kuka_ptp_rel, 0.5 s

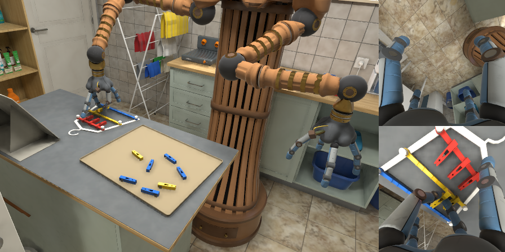R joints 98 100 -126 110 87 -52 114, 386 -672 58, 0 0 -100, -23 -97 0, 8, tips 0 -14 178, 124 0 174, 0 14 178, -116 0 176. L joints -41 71 92 116 -72 -97 16, 579 377 150, 0 0 -100, 0 -100 0, 195, tips 0 110 179, 110 0 179, 0 -110 179, -110 0 179. Torso joints 456. Base. Camera 1440 141 704, -83 -25 -50, -32 94 6

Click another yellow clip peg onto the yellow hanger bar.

R: PTP_REL {A1 0.17, A2 -1.50, A3 -0.95, A4 -1.30, A5 -1.18, A6 0.55, A7 -0.61}
R: GRIP(0.0)
L: PTP_REL {A1 0.02, A2 0.05, A3 -0.08, A4 0.09, A5 -0.07, A6 -0.07, A7 -0.09}
SET_torso({t1 -0.9})
